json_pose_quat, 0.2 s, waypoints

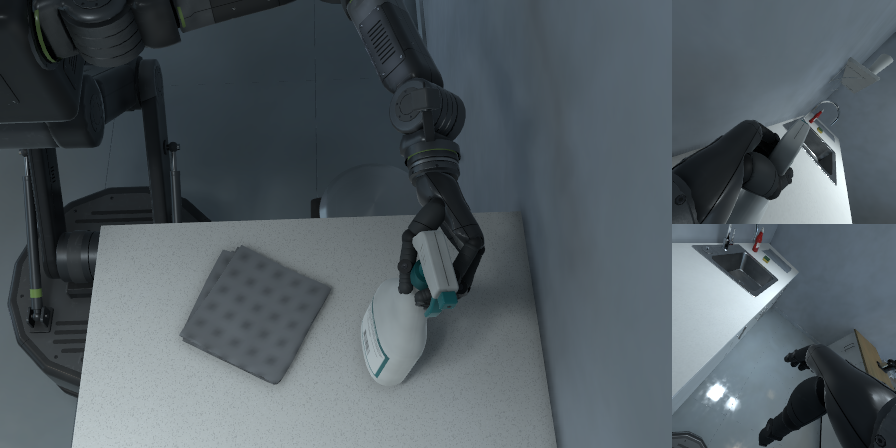R 369 10 354, 0 0 -100, 100 0 0, 96, tips 15 -12 123, 21 106 124, 4 106 125, -13 107 122, -28 104 102. L 435 616 221, 79 -57 -22, -58 -81 0, 5, tips 13 -36 122, 21 -57 124, 5 -56 124, -12 -63 121, -29 -61 109. Camera 785 542 1031, -47 -1 -88, 2 100 -3
{"right": {"position": [0.369, 0.010, 0.354], "rotation": [0.001, 0.707, 0.707, -0.001], "gripper": 0.096, "thumb": [0.015, -0.012, 0.123], "index": [0.021, 0.106, 0.124], "middle": [0.004, 0.106, 0.125], "ring": [-0.013, 0.107, 0.122], "little": [-0.028, 0.104, 0.102]}, "left": {"position": [0.435, 0.616, 0.221], "rotation": [0.190, 0.742, -0.240, 0.597], "gripper": 0.005, "thumb": [0.013, -0.036, 0.122], "index": [0.021, -0.057, 0.124], "middle": [0.005, -0.056, 0.124], "ring": [-0.012, -0.063, 0.121], "little": [-0.029, -0.061, 0.109]}}

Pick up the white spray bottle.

{"right": {"position": [0.369, 0.009, 0.354], "rotation": [0.001, 0.707, 0.707, 0.000]}, "left": {"position": [0.437, 0.588, 0.221], "rotation": [0.202, 0.737, -0.250, 0.595], "gripper": 0.000, "thumb": [0.020, -0.061, 0.112], "index": [0.020, -0.043, 0.118], "middle": [0.005, -0.053, 0.123], "ring": [-0.012, -0.059, 0.120], "little": [-0.025, -0.058, 0.108]}}
